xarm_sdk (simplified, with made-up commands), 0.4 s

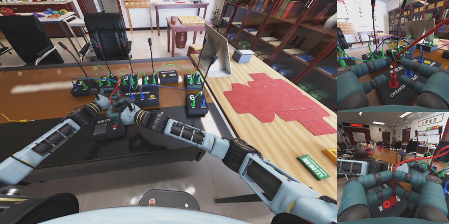R 432 271 154, 31 95 -3, 95 -31 0, 0, tips 19 -8 109, 19 8 109, -19 8 109, -19 -8 109. L 598 320 102, 91 -42 -4, -42 -91 -2, 24, tips 19 20 109, 19 -20 109, -19 -21 109, -19 20 109. Base. Head 4 50. Camera 130 7 510, 64 4 -77, 7 -100 0
right.set_servo_cartesian([431.6, 270.8, 154.0, 179.6, -88.2, 72.2])
right.set_gripper_position(0)
right.move_thumb(18.6, -7.6, 109.4)
right.move_index(18.6, 7.8, 109.0)
right.move_middle(-18.6, 8.3, 109.4)
right.move_ring(-18.6, -8.1, 109.2)
left.set_servo_cartesian([598.4, 320.3, 102.4, -157.9, -87.6, -46.9])
left.set_gripper_position(183)
left.move_thumb(18.6, 20.4, 109.0)
left.move_index(18.6, -19.9, 109.0)
left.move_middle(-18.6, -20.5, 109.1)
left.move_ring(-18.6, 20.1, 109.0)
base.move(0.0, 0.0, 0.0)
head.move(4.0, 50.0)

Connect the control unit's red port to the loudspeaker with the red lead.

right.set_servo_cartesian([434.4, 283.7, 147.9, 178.7, -88.1, 73.0])
right.move_thumb(18.6, -3.4, 106.3)
right.move_index(18.6, 1.8, 105.0)
right.move_middle(-18.6, 2.3, 105.4)
right.move_ring(-18.6, -2.1, 105.2)
left.set_servo_cartesian([551.4, 383.9, 123.5, -180.5, -80.6, -5.7])
left.set_gripper_position(184)
left.move_thumb(18.6, 21.0, 109.2)
left.move_index(18.6, -20.0, 108.9)
left.move_middle(-18.6, -20.8, 109.0)
left.move_ring(-18.6, 20.0, 109.0)
head.move(4.2, 50.0)
